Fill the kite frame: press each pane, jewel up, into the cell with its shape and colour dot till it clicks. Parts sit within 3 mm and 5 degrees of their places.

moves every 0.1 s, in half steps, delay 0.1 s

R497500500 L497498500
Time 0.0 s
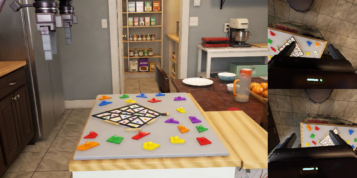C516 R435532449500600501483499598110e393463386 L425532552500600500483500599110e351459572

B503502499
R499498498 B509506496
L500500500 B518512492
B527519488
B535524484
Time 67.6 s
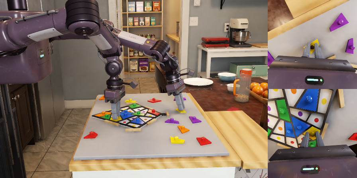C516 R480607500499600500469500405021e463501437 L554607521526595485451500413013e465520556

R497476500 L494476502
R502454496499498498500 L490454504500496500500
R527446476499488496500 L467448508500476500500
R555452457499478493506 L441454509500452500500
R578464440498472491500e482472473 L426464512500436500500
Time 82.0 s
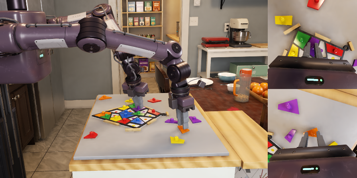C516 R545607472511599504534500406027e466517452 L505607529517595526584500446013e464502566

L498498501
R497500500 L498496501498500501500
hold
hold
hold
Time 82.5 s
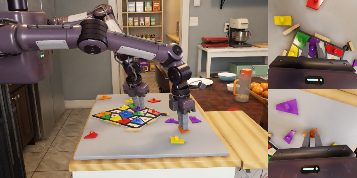C516 R546608472511599504534500406013e466517452 L506607529516595526584500445021e464502566

L496496501
hold
hold
hold
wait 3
R492496499
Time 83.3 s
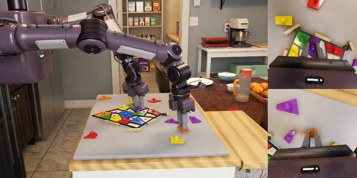C516 R546608472511599504534500406013e466517452 L505606529516595526584500445021e464501566

R490496501 L496498501
hold
hold
hold
R494478500 L498476501
R491456502499504498500 L497456503500498500500
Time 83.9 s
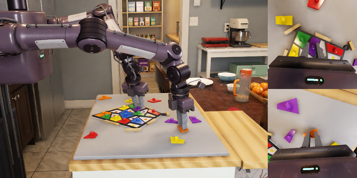C516 R545607472511599504534500406013e466515450 L505606529516595526584500445021e463500567

R478448514499524498500 L483450515497490500500
R463456527500546500500 L467456526496482501506e488466529
R455468537501564502500 L461466537494476502500e488470537
R450480544501572502500 L456478541493472504500e488484547
R447488549498580501500e502500517 L453486544491468505500e484482549
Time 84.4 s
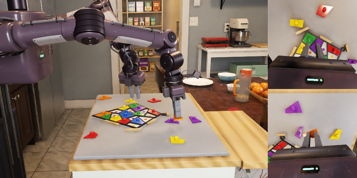C516 R538596479512599500495501400013e465509445 L499594535512596524591499458021e460492578

R444490554498588501500e502488533 L450490546491466505500e481482554
R440490558500594500500e499472544 L446490550490464504500e479492567
R437492558500596500500e498472549 L444490552489464502500e474500573
R435494560500598500500e497478554 L443494553489462502500
R435498560500600500500e495484555 L444496552490462501500
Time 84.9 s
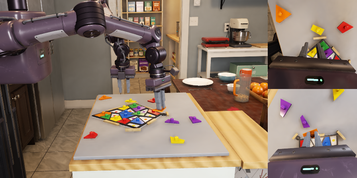C516 R523594494508599491421500438013e465502454 L485592548502599517600500491027e452489598

R435502560501600502500e495490555 L446500550490462501500
R437504558501600502500e494496548 L446502548490462501500
R438504557500596500500e494500542 L447504546492464499500
R440508553500590500500e496506535 L452506545490466498500
R444510549500584500500e497506530 L455508542492468497500
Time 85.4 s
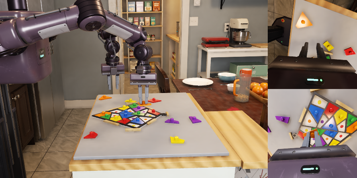C516 R506595511497599488404500526013e463500465 L471593562498600507596500526027e438494619

R449512548500578500500e498514525 L458510537493472498500
R456514541502568499500e499512520 L464512532493476498500e450536544
R464514532503558500500e501514513 L470512526496478498500e455536540
R478506517501534502500 L481506514499486498500
hold
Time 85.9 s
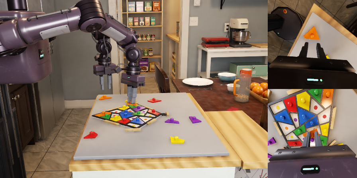C516 R494599523490599493439500579013e463502469 L461596572500600500587500549027e425502631

hold
R499500496
hold
hold
R499498498
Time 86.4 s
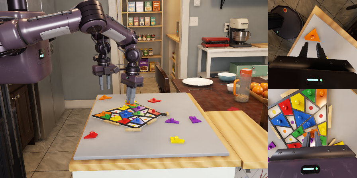C516 R494599523490599493440500580013e463503469 L461596572500600500587500550027e425502631

hold
hold
hold
R496512495 L494508502
R495524497 L491520508
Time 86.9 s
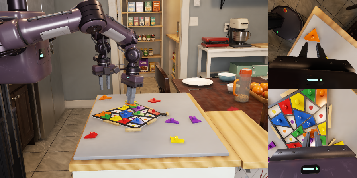C516 R494600523490599493440500580013e463503469 L461597572500600500587500550027e425502631

R495524497 L491526511
R495520497502502499500 L492526509
R496516495 L492524507
R497514497500500500500 L494522502
R497516497 L496520501
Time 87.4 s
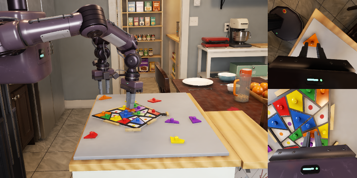C516 R494606523490599493440500580013e464507469 L459604575500600500587500550027e424506632

R496518498 L498518501
R499516498 L499514498e503514503
R499518498500500500510 L499510498500500500473e503516500
R499508498500500500508 L502506499
R499496498 L502502499
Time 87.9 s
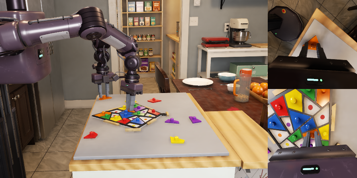C516 R494607523490599493440500580013e464508469 L459608575500600500587500550023e425509632

R499492498
hold
hold
hold
hold
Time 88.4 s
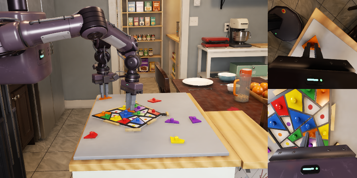C516 R494607523490599493440500580021e464508469 L459608575500600500587500550013e424509633

hold
hold
hold
L499498496
R497498497
hold
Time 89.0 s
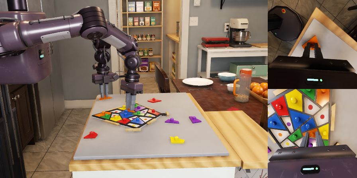C516 R494607523490599493440500580021e464508469 L459608575500600500587500550013e425509632

hold
hold
R497476497 L497476497
R495454494500498500500 L502454493500504500500
R483448475502484499500e496454471 L518448469500520500500
R469452453503468497506e497448445 L538454437500536500500
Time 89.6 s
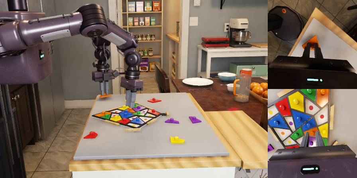C516 R493600522491599493438500579021e464502465 L460602574500600499588500547013e426506631

R460464434503456497500 L555466414500550500500
R454478423503448497500 L565478401500558500500
R448484420504442499500 L571484393500564500500
R444488418504438499500 L574488387499568498500e584478389
R442492415504436499500 L576494383499572498500e574484379
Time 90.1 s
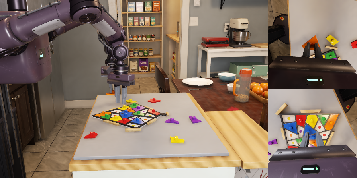C516 R482593503497600493409500542021e460491441 L477595548499600500600501495013e450497607

R441494411504436499500 L579498380499574498500e564490370
R442500413506438500500 L577502382500572497500e550496366
R443504414504438502500 L575506386500570497500e536504365
R446508420504442502500 L572510394499566498500e523512365
R448512429504446502500 L569512402499562498500e511518368
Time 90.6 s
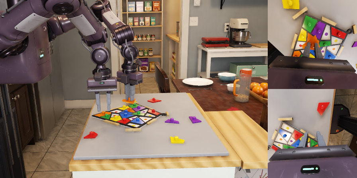C516 R466593479500600498402500482027e448487416 L499596516499600500574501433013e462496570

R453514440504452502500e461536425 L559516416499554498500e499528381
R462514451501460502500e466554431 L548516434499544498500e495536398
R478510472500478500500e481538461 L529510464499524498500e493528440
Le498512480
L499498508499500498500
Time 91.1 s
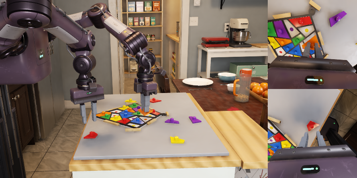C516 R457596465500600501413501451027e440494402 L511599497499600500543501410013e462502549

R498498507498500501500
hold
hold
R500510494 L498512501
R503520492 L498524504
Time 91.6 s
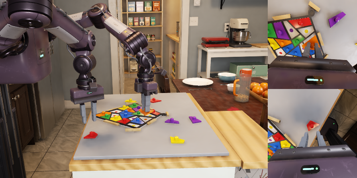C516 R457596466500600500413500450027e440495402 L511599498499600500543500410013e462503549

R503524492 L497526505
R505524493e503524495 L498520504e503524497
R503526495e505530493 L497516503e503526497
R500524494e505528493 L496512501e500522494
R500520497 L497514503e501518492
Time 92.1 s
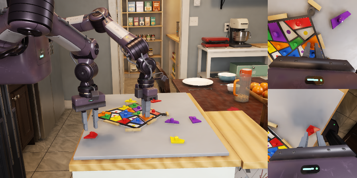C516 R459604463499600500413500450027e441501400 L511606498499600500543500410013e463508549

R498518501 L497518503e501518492
R497514503e507514502 L498516501e501518492
R500508503500500500473e502518496 L498520501500500500510
R501506502 L498510501500500500508
L498496501
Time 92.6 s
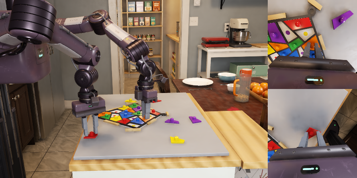C516 R458608463500600501413500450027e442505400 L511607498500600500544500410013e463509549

L498494501
hold
hold
hold
hold
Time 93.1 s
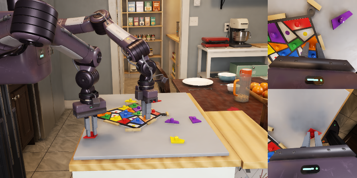C516 R459608463499600501413500450013e442505400 L511607498499600500543500410021e463509549

hold
hold
hold
R498500504 L495498504
L495498507
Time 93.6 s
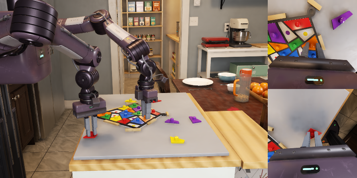C516 R459608463499600501413500450013e442505400 L511607498499600500543500410021e463509549

R498498504
hold
hold
hold
R497476503 L497476503
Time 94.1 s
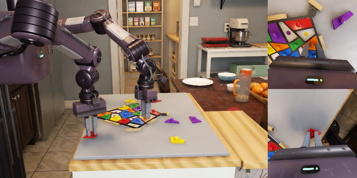C516 R459608463499600501413500450013e442505400 L511607498499600500543500410021e463508550

R501454507500498500500 L497454508
R511448530499490498500 L502444538500496500500
R519452558499482498500 L508446570500492500506
R529464581500474500500 L516460600500488500500
R536480593500470500500e555478584 L518476615500486500500
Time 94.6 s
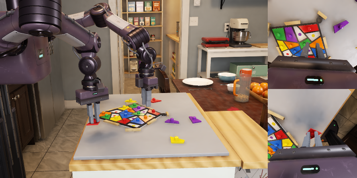C516 R463596474500600500420500440013e448498409 L514594512500600500548500413021e463500563

R539492599500468500500e556484594 L518486620500486500500
R539498599500466500500e550494597 L518492620500486500500
R535504597502466499500e542502596 L519500619500486500500
R532510591502468499500e532506594 L515508614500486500500
R530514580502474499500 L513514600500488500500
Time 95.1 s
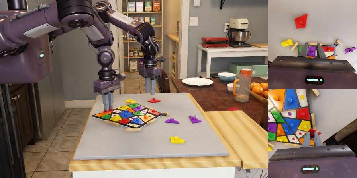C516 R474597501499600500443500418013e461496435 L520593545500600499560500420027e460498585

R526516565502478499500 L512518580501490502500e496512525
R513510536 L506512543e500506506
R501504507500496500500 L499502511502498499500
R498498494
hold
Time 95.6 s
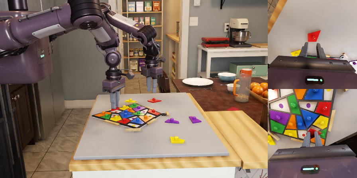C516 R478599510499600500452500412013e463498445 L522596556500600500564500423027e459499589

hold
hold
R499500498 L500500500
hold
L497498497
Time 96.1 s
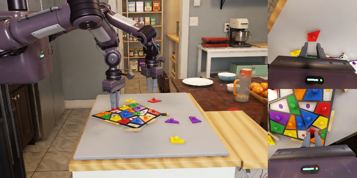C516 R478599510499600500452500412013e463498445 L522596556500600500564500423027e459499589

hold
hold
hold
R497512500 L503508503
R497524500 L507520505
R497526500 L508526506e512534489
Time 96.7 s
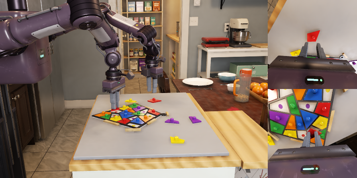C516 R478601510499600500452500412013e464499445 L522598556500600500564500423027e460500588

R497520500 L509524508e510536494
R497516500 L505526509e509528489
R497514500 L501524504
R497514497 L498520501
R497516497 L499516498
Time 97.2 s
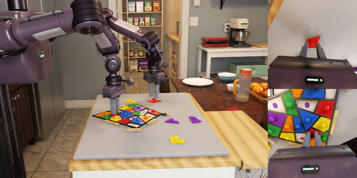C516 R477607510499600500452500412013e464502446 L525605558500600500564500423027e461506588

R499518498 L499512498
R499520498500500500510 L499510498500500500473
R499510498500500500508 L500508500
R499498498 L500504500
R499494498
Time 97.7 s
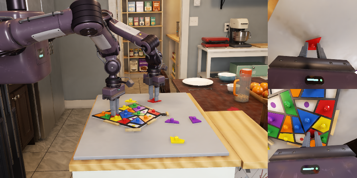C516 R477608510499600500452500412013e464503446 L525608558500600500564500423026e462508587

hold
hold
hold
hold
hold
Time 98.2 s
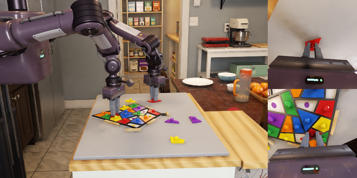C516 R478607510499600500452500412021e464502446 L525608558500600500564500423013e462508587

hold
hold
R497498497 L495498497
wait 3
R499478498
R503454497 L497494500
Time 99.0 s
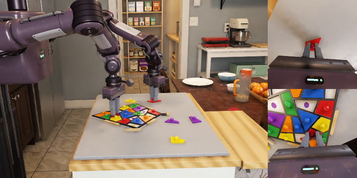C516 R477607510499600500452500412021e464501445 L525608558500600500564500423013e462508587

R532444488500502497500 L497474500
R564446479499502496506e490466498 L495456497500504500500
R590460472496502495500 L485452489500522500500
R607474467496500495500 L474458480500542500500
R614486463496500493500 L465472475500558500500
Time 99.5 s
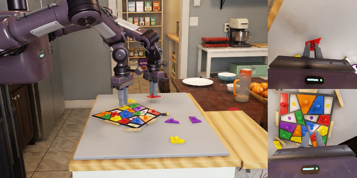C516 R494594505502600498451500413027e462495445 L523600556500600500554500416013e460501589

R619492462496502493500 L461482471501566502500e494484502
R616500462496502493500 L457486469500574500500e497488500
R608506466496502493500 L454490466500580500500
R597512471498500491500 L450492464500584500500
R578516477499500493500 L447492461500588500500e498486494
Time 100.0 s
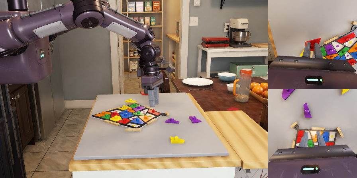C516 R526594496508600495450499414027e464500456 L512596548500600500488500401013e457494591

R542510484 L449492460500592500500e499492496
Re503524516 L447496458498592501500e499486487
R496500498499500498500 L446498460498594501500e498480480
L446500460500594500500
L449502460500592500500
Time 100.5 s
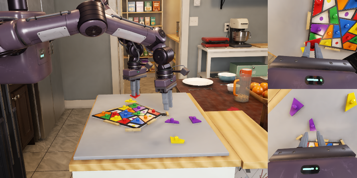C516 R534596493510599494450500414027e465504459 L498595537500600500415500447013e456489589

L450504461500590500500
L451506463500586500500
L453508464500582500500
L455510467500576500500
L459510472500568500500
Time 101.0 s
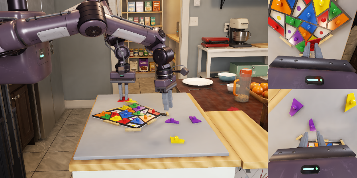C516 R534596493510599494450500414027e465504459 L485597527501600500404500527013e456484582

L465510475500560500500e502490466
L470510478500552503500
L482506486498530501500
hold
L497498500500500500500
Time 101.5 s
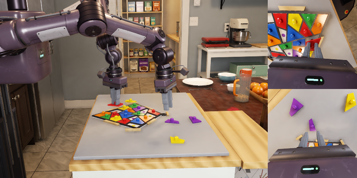C516 R534596493510599494450500414027e465504459 L478599521500600500425500566013e456482577

hold
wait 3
R496500498
hold
L497500500
hold
